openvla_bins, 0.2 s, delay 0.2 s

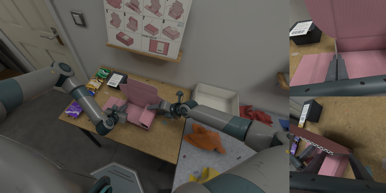R 57 88 817, -56 12 82, 77 44 46, 74. L -130 64 891, 26 -33 91, 95 26 -17, 2. Base. Camera 791, 1 -58 -82

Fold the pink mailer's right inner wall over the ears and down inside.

128 130 134 114 170 113 107 128 128 128 129 128 128 6 128 128 128
